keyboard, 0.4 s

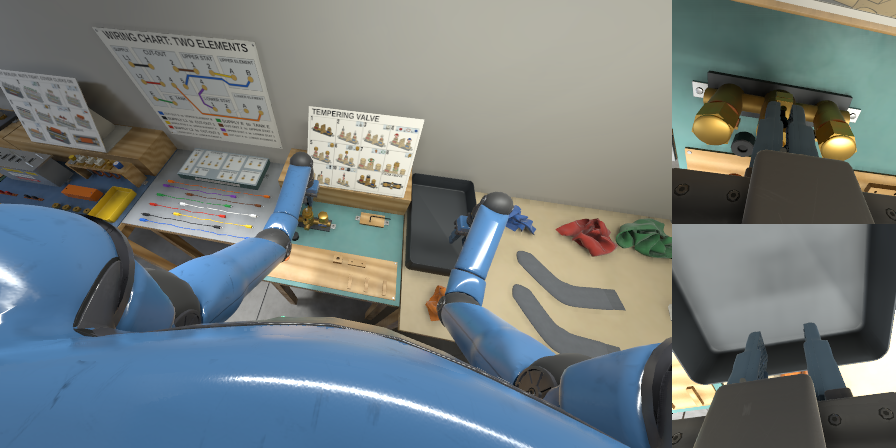R 448 741 356, 0 100 0, 98 0 -19, 36. L -115 778 553, 1 100 -1, 98 -1 -19, 8. Base. Head 11 60. Camera 882, 0 87 50, 100 0 0

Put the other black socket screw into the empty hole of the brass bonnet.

L> d1 f10 s2 x1
